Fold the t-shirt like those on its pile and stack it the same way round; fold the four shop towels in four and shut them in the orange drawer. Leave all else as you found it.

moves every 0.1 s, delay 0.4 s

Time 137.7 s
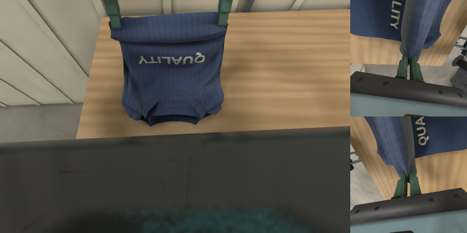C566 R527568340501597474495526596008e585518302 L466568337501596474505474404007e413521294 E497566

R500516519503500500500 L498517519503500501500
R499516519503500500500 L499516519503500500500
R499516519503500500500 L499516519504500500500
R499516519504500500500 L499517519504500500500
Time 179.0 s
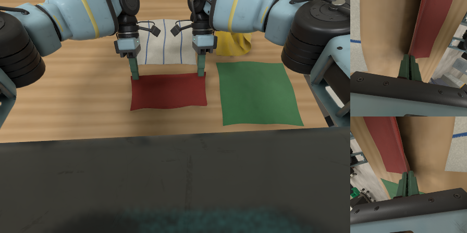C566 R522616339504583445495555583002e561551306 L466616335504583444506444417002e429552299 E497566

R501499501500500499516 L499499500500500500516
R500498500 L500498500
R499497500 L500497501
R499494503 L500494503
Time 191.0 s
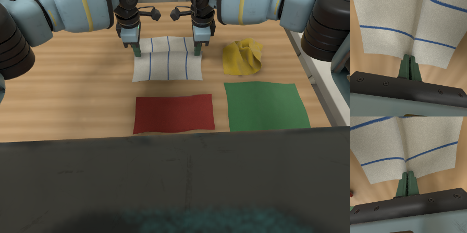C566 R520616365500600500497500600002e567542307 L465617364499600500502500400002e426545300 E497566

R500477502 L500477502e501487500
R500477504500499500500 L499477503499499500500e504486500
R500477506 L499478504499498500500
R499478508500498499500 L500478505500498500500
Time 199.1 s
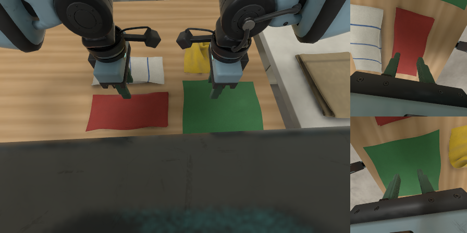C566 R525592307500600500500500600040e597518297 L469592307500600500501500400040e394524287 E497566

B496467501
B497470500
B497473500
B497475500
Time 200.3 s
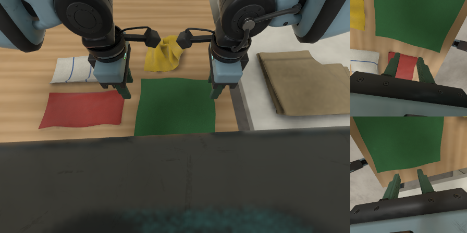C566 R525592307500600500500500600040e598518297 L469592307500600500501500400040e395524287 E497566

hold
hold
hold
hold
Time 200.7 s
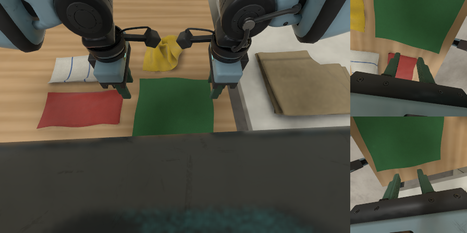C566 R525592307500600500500500600040e599518297 L469592307500600500501500400040e396524287 E497566

hold
R501507499 L501507500
R502515498 L502515499
R503524498 L503524498
R504529497 L503529498
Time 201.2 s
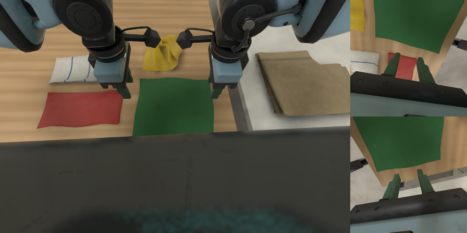C566 R525592307500600500500500600040e599518297 L469592307500600500501500400040e396524287 E497566

R504531497 L503532498
R503532497 L504532499500501500500e505515505
R502533497 L503533499e506515505
R502531498e495514504 L502531499e505516504
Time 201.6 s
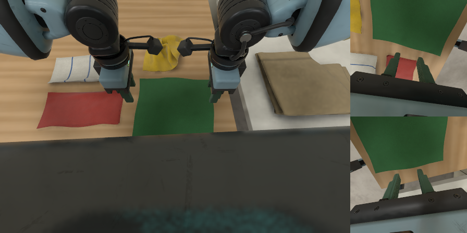C566 R525597307500600500500500600040e599521298 L469597306500600500501500400040e397527289 E497566

R501525500 L500525499
R500517501 L500517500
R500510499 L500510500
hold
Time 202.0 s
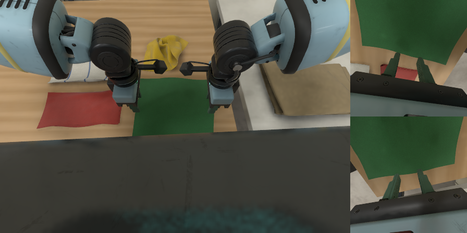C566 R527612305500600500500500600040e599529299 L471612305500600500500500400040e399534291 E497566

hold
hold
R500500500 L500500500
R500502500 L500502500
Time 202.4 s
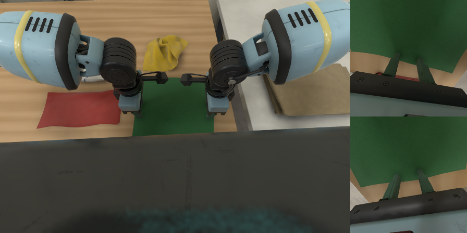C566 R527621305500600500500500600040e597533300 L471621305500600500500500400040e400539292 E497566

R500503500 L500503500
R500503500 L500503500
R500503501 L500503500
R500503500 L500503500
R500503500 L500503500
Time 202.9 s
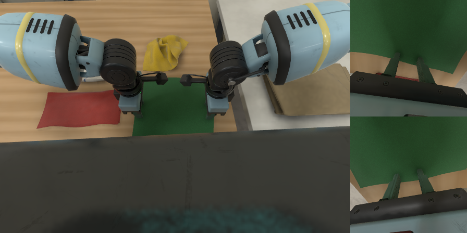C566 R527621305500600500500500600040e597534300 L471621305500600500500500400040e400539292 E497566

L500503500
L500504500
hold
L500503500
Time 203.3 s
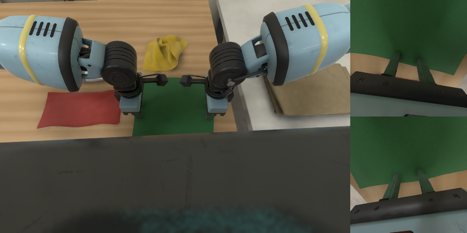C566 R527622305500600500500500600040e597534301 L471622305500600500500500400040e401540292 E497566

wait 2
R500503500500500500492 L500503500501500499492
hold
L500503501500500500500
R501502501
R501502501501500500495 L500502501500500500495
hold
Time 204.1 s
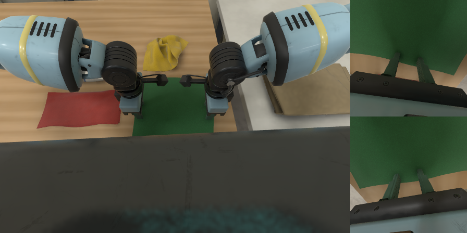C566 R527622305500600499500501600039e597534301 L471622305500600500500500400038e400540292 E497566

R500503500
L500503501
R500503501500500500494 L500503501500500500494
hold
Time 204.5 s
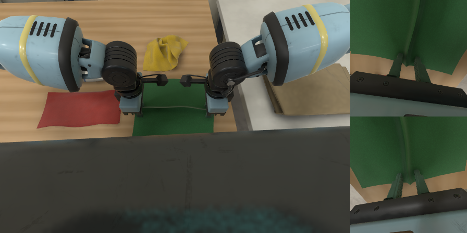C566 R527622305500600500500500600027e597534301 L471622305500600500500500400027e401540292 E497566

hold
hold
R500503501500500500494 L499503500501500500494
hold
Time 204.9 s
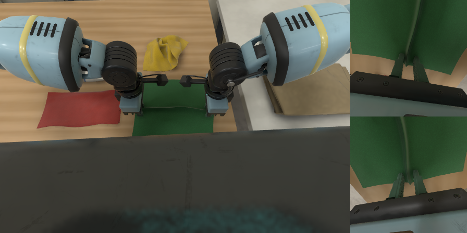C566 R527622305500600500500500600022e597534301 L471622305500600500500500400022e401541292 E497566

hold
hold
R501502500500500500494 L499503501499500500494
hold
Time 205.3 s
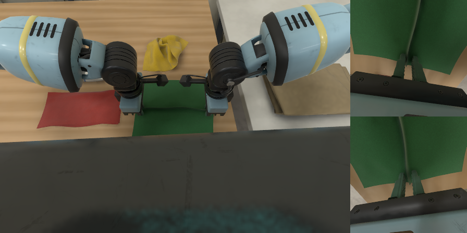C566 R527622305500600500500500600016e597534301 L471622305500600500499500400016e401540292 E497566

R500503501
hold
R500503500500500500497 L499503501501500500497
hold
R500503500500500500503 L500503500500499500503
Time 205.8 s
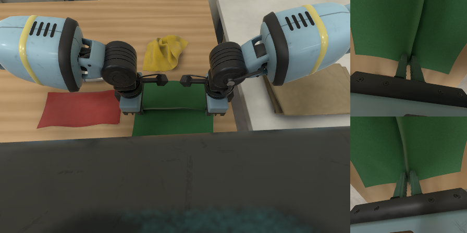C566 R527622305500600500500500600010e597534301 L471622305500600500499500400010e400541292 E497566

hold
R500503501500500500495 L500503499499500500495
hold
hold
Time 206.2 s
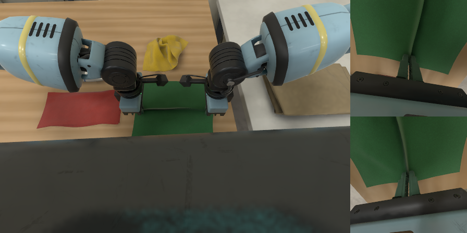C566 R527622305500600500500500600005e597534301 L471622305500600501499501400005e400540292 E497566

L499503500500500500500
hold
hold
hold
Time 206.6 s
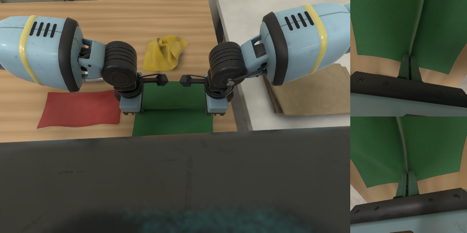C566 R527622305500600500500500600002e597534301 L471622305500600500500500400002e400541292 E497566

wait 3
R501498500 L499498500
R501493500501500500500 L499492499
R500486499 L500484499
R500480498 L500478498
R500477497 L500477497
R500477497 L500477496
R500477496 L500477495
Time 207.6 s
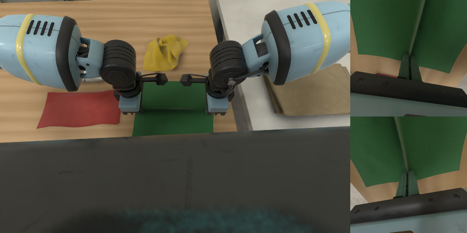C566 R527620305500600500500500600002e598533300 L471621305500600500500500400002e400540291 E497566

R500478494e502484496 L500477495e497484497
R500478492 L500478492e498484497
R500480490 L500480489
R499483488 L499483486
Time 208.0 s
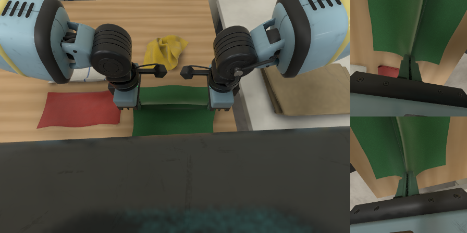C566 R527611304500600501500499600002e599528299 L471611304500600500500500400002e398535290 E497566

R498484486500499500500 L498484484500499500500
R497486484 L497486482500498500500
R496487484500498500500 L497488480499498500500
R496488483 L497488480
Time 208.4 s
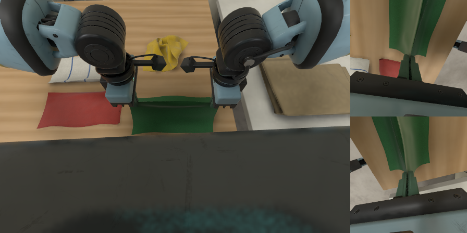C566 R527602301500600501500499600002e601522297 L471602300500600500500500400002e397529289 E497566

R497489483499498500500 L497489480500498500500
R497489483499498500500 L497490479500498500500e497489496
R497492486499498500500 L497492481499498500500
R497501497497499500500e496498501 L498501494496499500500
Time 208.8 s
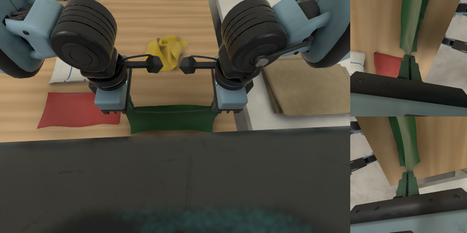C566 R526595294500600501498499600002e600519296 L470595293500600500502500400002e395525287 E497566

R498511509494500499500 L499511509494500500500
R500516516492500499500 L499516516493500500500
R500517517493500500500 L499516517493500499500
R500516515493500500500 L499516516492500499500
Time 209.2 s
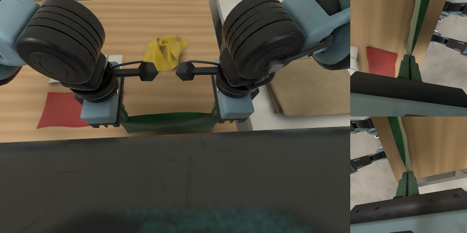C566 R525590287500600500495500600002e599516296 L469590284500600500505500400002e393521285 E497566

R500515515492500500500 L498515515492500500500
R500515516491500500500 L499515516492500500500
R500515516491500499500 L499515516491500500500
R500515516491500499500 L499514516490500500500
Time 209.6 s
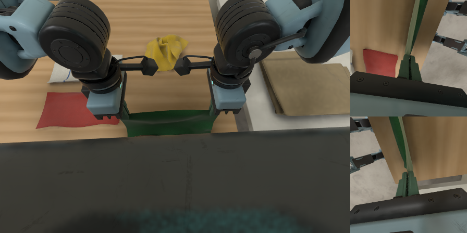C566 R524595292501599490495510599002e598520297 L468595289501599489505489401002e393526286 E497566

R499514516491500499500 L499514516491500499500e510510506
R500513516491500500500 L499514516491500499500
R500513517491500500500 L498513517491500500500
R500513517491500499500 L499513517492500500500
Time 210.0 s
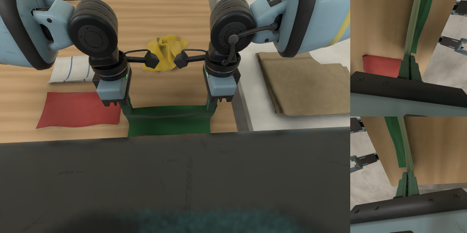C566 R524602299501597477495523597002e597527300 L468602296501597476505476403002e395533288 E497566

R500512518492500499500 L499511518492500500500
R499512517492500499500 L498511517492500500500
R500511518492500500500 L498511517492500500500
R500510519493500500500 L499511518492500500500
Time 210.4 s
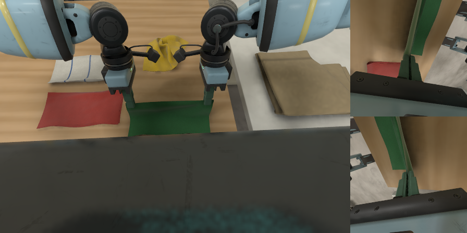C566 R524609306501593463495537593002e592534302 L467609303502593463504462407002e399538291 E497566

R500510518493500499500 L499510518493500500500
R500508515494500499500 L499508515495500500500
R500505511496500499500 L499506511496500500500
L499503506
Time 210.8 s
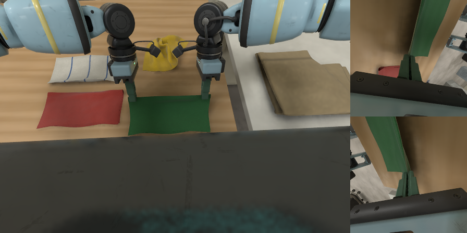C566 R523614314502588452496548587002e586541305 L467614311502587452504451413002e406544294 E497566

R500501501500499500500
hold
hold
R501499500500500500510 L499499500500500500510
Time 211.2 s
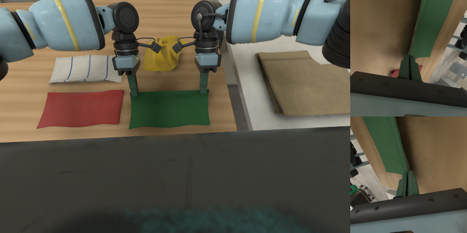C566 R523617321503583444496556583002e578546306 L467617318503583444504444417002e414549296 E497566

R501499500500500500516 L499499500500500500516
R500498500 L500498500
R499497501 L501497500
R499494504 L500494503
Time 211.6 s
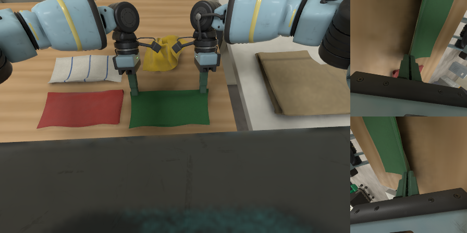C566 R523617321503583444495556583002e578546306 L467617318503583444504444418002e414549296 E497566

R500490506 L500490506e504492502
R500485508 L500485508
R500482509 L500482508
R499478508 L500479508
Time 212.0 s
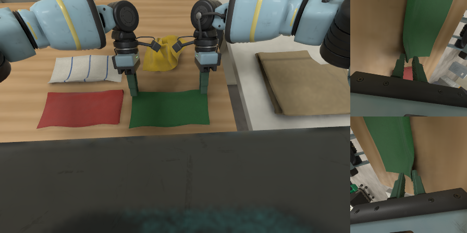C566 R523616321503583444495556583018e578546306 L466616318503583444504444417018e414549296 E497566

R499476508 L500477508
R500484505 L500484505
R500496501
hold
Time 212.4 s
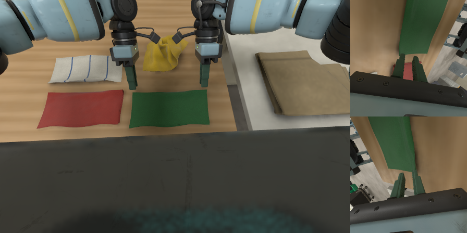C566 R523611325503583444495556583018e577543306 L466611322503583444504444417018e415546297 E497566

hold
R499499507503500500512e497494500 L500499504503500500512
R499498515507500500500 L500498508507500500500
R498495524511500500500 L499496511511500501500
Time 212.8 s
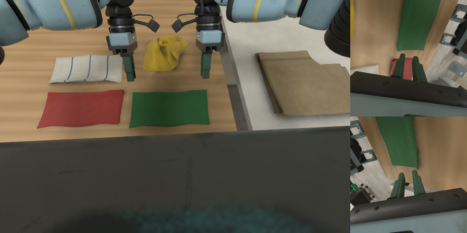C566 R523604327503583444495556583018e576540307 L466604324503583444504444417018e416543298 E497566

R498496530514500500500 L499495514514500501500
R498494533516500501500 L500493515516500501500e490484497
R498494533516500501500 L500494515516500501500e490483496
R498493533516500501500 L500494516516500500500
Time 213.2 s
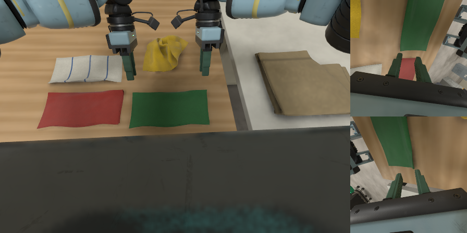C566 R522604332503587450495550586030e575538307 L466604326503586450504450414030e415542297 E497566

R497493534516500501500 L500493516515500500500
R497494534515500501500 L500493516515499501500
R498494533515500500500 L500494516515500501500
R499494526513500500500 L499495513513500501500
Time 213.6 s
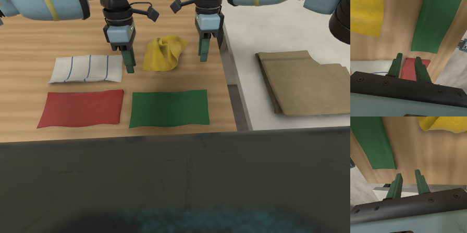C566 R521601346502596471495529596030e573534307 L466601333501596471505471404030e411535296 E497566

R499496518509500501500 L500496508509500500500
R499498510 L500498504505500500500
R500500503502500500500
hold
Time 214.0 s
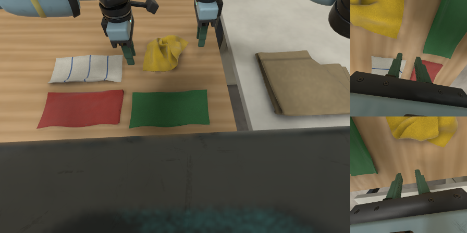C566 R520598360501600494495506600030e571532307 L466598340500600494505494400030e408531295 E497566

R500500500
hold
hold
hold
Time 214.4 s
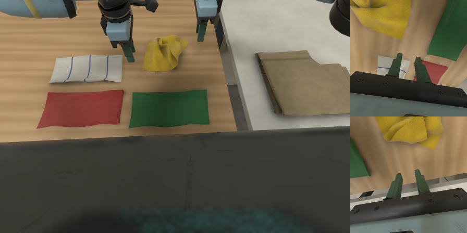C566 R520598364500600500495500600030e570531307 L466598341500600500505500400030e407530294 E497566

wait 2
B502500500
B505500500
L500500501 B507500500
B508500500
B509500500
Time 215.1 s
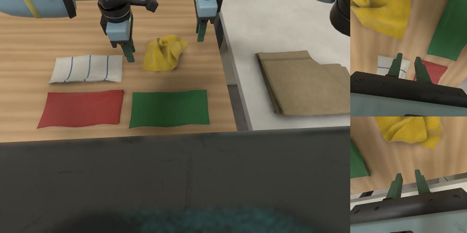C566 R520597364500600500495500600030e570531307 L466598341500600500505500400030e407530294 E497566

B509499500
B509499500
B508500500
B507500500
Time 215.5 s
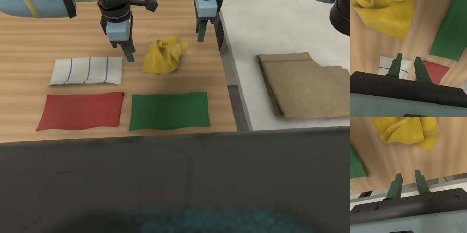C566 R520598364500600500495500600030e571531307 L466598341500600500505500400030e407530294 E497566

B506500500
hold
hold
hold
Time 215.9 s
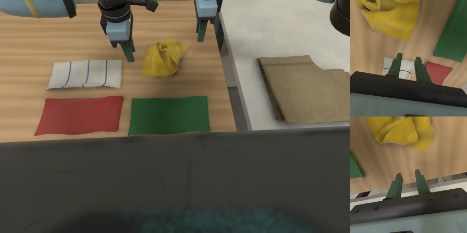C566 R520598364500600500495500600030e570531307 L466597341500600500505500400030e406530294 E497566

hold
hold
hold
hold
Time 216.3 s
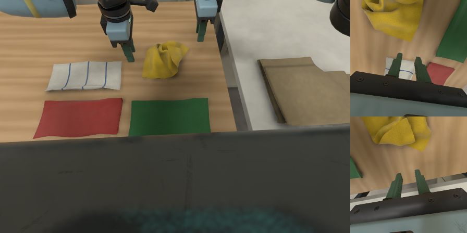C566 R520598364500600500495500600030e570531307 L466598341500600500505500400030e407530294 E497566

hold
hold
hold
hold
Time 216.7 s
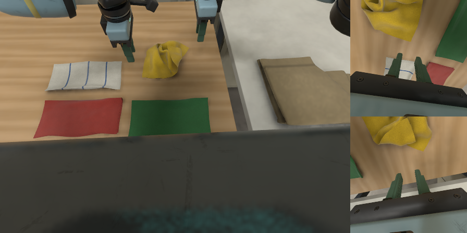C566 R520597364500600500495500600030e571531307 L466597341500600500505500400030e407530294 E497566

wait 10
R495501500500497500500 L494500496500503500500
R489503499500494500500 L487500491500507500500
R482505498500491500500 L479500486500510500500
R477506498500489500500 L475500483500513500500
R475507498500488500500 L473500481500514500500
R475507498500487500500 L472500481500514500500
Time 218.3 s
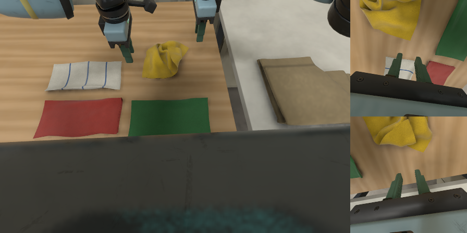C566 R518598364500600500492500600030e570531307 L464597340500600500502500400030e405530293 E497566

R476507498500487500500 L472500481500514501500e473498481
R477507498500488500500 L473500481500514501500e476496481
R481505499500490500500 L478500484499511500500
R486504499500493500500 L484500489499508500500
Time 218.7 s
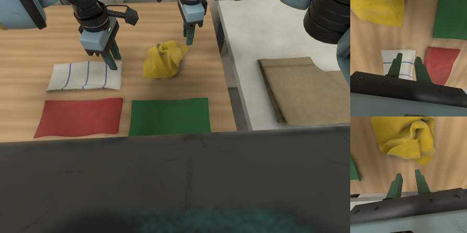C566 R509601363500600500475500597030e562534307 L453597332500600500483500402030e394530287 E497566

L492501495
R499500500500499500500
L501500500
hold
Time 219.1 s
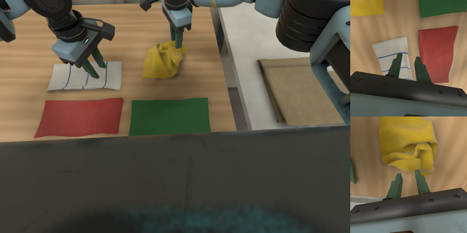C566 R499604362500600500459500591030e553537307 L443598325500600500465500406030e383530279 E497566

R499501501
R498506502500502500500
R497513503500505500500
R497522503501506500500
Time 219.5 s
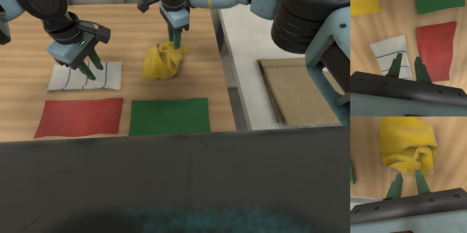C566 R498604362500600500458500591030e551538306 L442598324500600500463500407030e382530278 E497566

R498527502501506500500
R499524501
R500517501
R500509501
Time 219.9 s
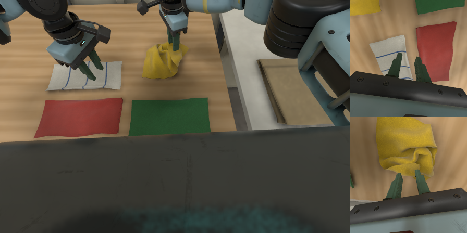C566 R497608363500600500462500593030e548540306 L442598324500600500463500407030e382530278 E497566

hold
hold
hold
hold
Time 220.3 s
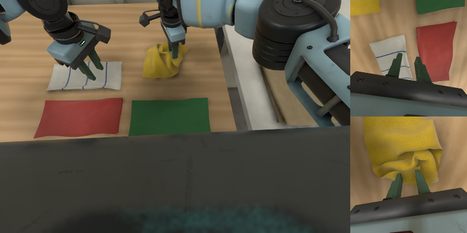C566 R497617363500600500466500594030e546546305 L442598324500600500463500407030e382530278 E497566

R501502500
hold
R500503500
R500503500
R500503499
R500502500
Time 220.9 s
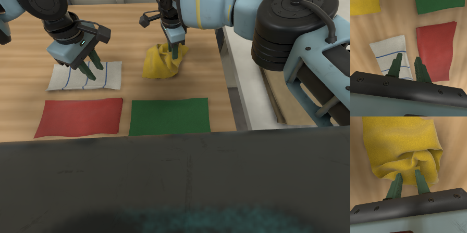C566 R497618364500600501466499594030e545546305 L442598324500600500463500407030e382530278 E497566

R500502500
R499503500
R500503500
R500502500
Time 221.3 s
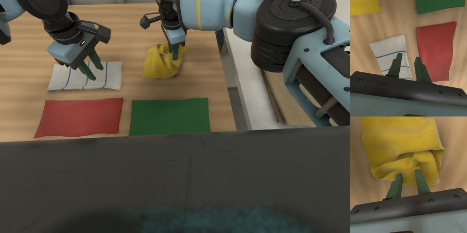C566 R497619363500600500466500594030e545547305 L442598324500600500463500407030e382530278 E497566

R500502500
hold
R500502500
hold
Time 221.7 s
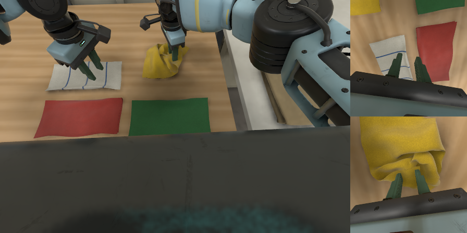C566 R497620363500600500466500594030e545548305 L442598324500600500463500407030e382530278 E497566

hold
hold
hold
R500501500
